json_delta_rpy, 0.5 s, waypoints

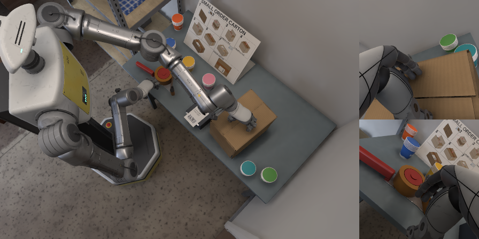R 351 92 108, 9 8 -99, 73 67 12, 57, tips 13 14 134, 25 88 135, 6 88 135, -11 88 131. L 742 -233 220, 2 -3 -100, -80 59 -3, 72, tips 11 -7 134, 25 -96 135, 6 -96 135, -11 -96 131. Base. Camera 477 -538 1374, 0 32 -95, 98 -21 -7

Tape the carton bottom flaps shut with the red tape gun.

{"right": {"position": {"x": 1.7, "y": 125.6, "z": 6.2}, "rotation": {"roll": -3.6, "pitch": 4.3, "yaw": -1.8}, "thumb": {"thumb_x": -0.1, "thumb_y": 0.5, "thumb_z": 0.0}, "index": {"index_x": -0.1, "index_y": -0.8, "index_z": -0.1}, "middle": {"middle_x": 0.0, "middle_y": -0.7, "middle_z": 0.0}, "ring": {"ring_x": 0.0, "ring_y": 0.1, "ring_z": 0.0}}, "left": {"position": {"x": -0.7, "y": 1.0, "z": -8.3}, "rotation": {"roll": -0.3, "pitch": 0.1, "yaw": 0.3}, "grip": 0.75, "thumb": {"thumb_x": -1.0, "thumb_y": 5.0, "thumb_z": -1.0}, "index": {"index_x": 0.0, "index_y": -0.4, "index_z": -0.2}, "middle": {"middle_x": 0.0, "middle_y": 0.0, "middle_z": 1.0}, "ring": {"ring_x": 0.0, "ring_y": 0.1, "ring_z": 0.0}}, "base": {"forward": 0.0, "left": 0.2, "turn_left": 0.0}}
